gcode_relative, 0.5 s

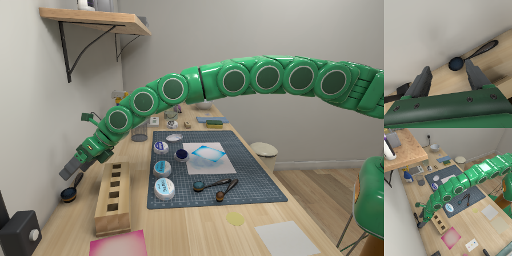R 846 622 105, 45 52 -73, 49 -83 -28, 72. Camera 266 851 460, 55 -75 -36, -79 -61 5

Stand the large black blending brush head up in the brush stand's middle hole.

G91 G1 X7.5 Y6.5 Z-13.4 A-11.0 B-9.4 C16.7 S72.2
